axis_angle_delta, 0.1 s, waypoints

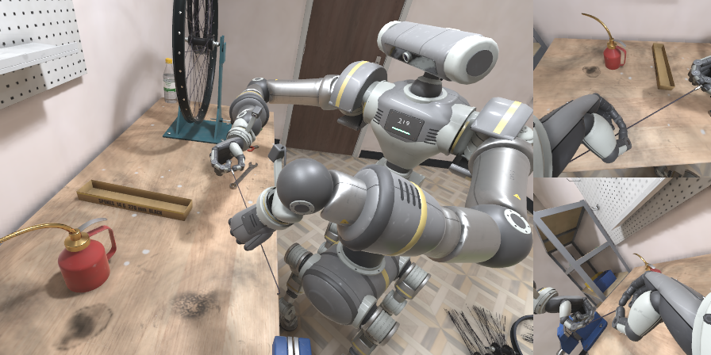R 600 -178 1084, 35 90 -25, 93 -36 1, 0, tips 14 31 90, 16 46 92, 6 36 62, -8 34 55, -18 33 50. L 644 -54 1045, -59 -32 -74, -79 42 45, 0, tips 14 -33 90, 16 -43 91, 6 -37 57, -8 -34 51, -18 -34 47. Camera 938 215 1413, -64 -55 -54, -71 69 13

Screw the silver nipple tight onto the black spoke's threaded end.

right position: 0.0 0.0 0.0; rotation: -0.20 0.86 -0.46 0.7; gripper: 0.0; thumb: 0.1 0.3 -0.1; index: 0.1 -0.3 -0.1; middle: 0.0 0.0 -0.3; ring: 0.0 0.0 -0.3; little: 0.1 0.0 -0.2
left position: 0.0 -0.1 0.0; rotation: 0.32 -0.94 -0.09 0.5; thumb: 0.0 -0.2 -0.1; index: 0.0 0.3 -0.2; ring: 0.0 0.0 0.0; little: 0.0 0.0 0.0
